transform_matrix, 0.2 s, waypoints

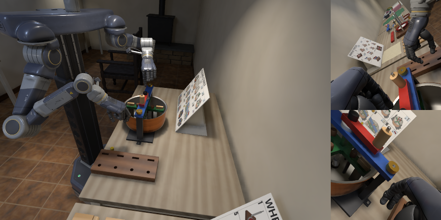R 357 -104 171, 0 3 -100, 79 62 2, 38, tips 15 21 124, 24 74 126, 6 73 125, -10 40 66, -22 39 59. L 356 119 271, 15 -19 -97, -61 75 -24, 0, tips 21 -44 80, 17 -48 124, 7 -43 74, -10 -40 66, -22 -39 60. Base. Camera 847 -566 696, -38 73 -57, 86 50 7
right matrix: -0.616 0.787 0.002 0.357 0.787 0.616 0.025 -0.104 0.019 0.017 -1.000 0.171; gripper: 0.038; thumb: 0.015 0.021 0.124; index: 0.024 0.074 0.126; middle: 0.006 0.073 0.125; ring: -0.010 0.040 0.066; little: -0.022 0.039 0.059
left matrix: -0.778 -0.609 0.153 0.356 -0.628 0.754 -0.190 0.119 0.000 -0.244 -0.970 0.271; gripper: 0.000; thumb: 0.021 -0.044 0.080; index: 0.017 -0.048 0.124; middle: 0.007 -0.043 0.074; ring: -0.010 -0.040 0.066; little: -0.022 -0.039 0.060
base: 0.000 0.000 0.000

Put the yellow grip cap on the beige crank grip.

right matrix: -0.589 0.808 0.001 0.351 0.808 0.589 0.010 -0.131 0.008 0.007 -1.000 0.125; little: -0.021 0.039 0.059
left matrix: -0.778 -0.610 0.153 0.356 -0.628 0.754 -0.190 0.119 0.001 -0.243 -0.970 0.271; index: 0.017 -0.049 0.125; little: -0.023 -0.038 0.060
